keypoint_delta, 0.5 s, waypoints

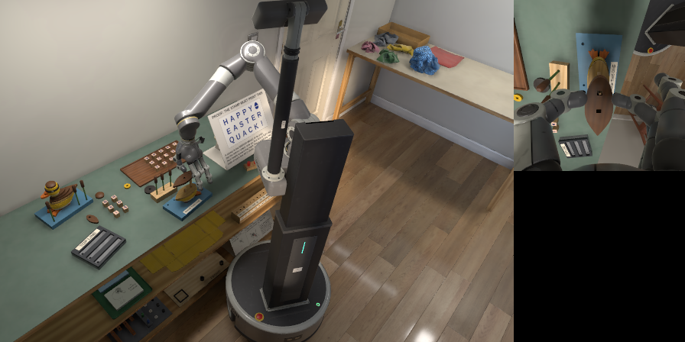R -203 1211 1297, 0 100 -5, 81 -3 -59, 36, tips 0 -30 159, 30 95 176, 0 29 161, -30 95 176. Base. Camera 2202, 6 67 74, 100 -8 0

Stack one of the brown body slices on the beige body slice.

R500514500512499491488500509t500514493i500500500m500478490r500500500 B500500500
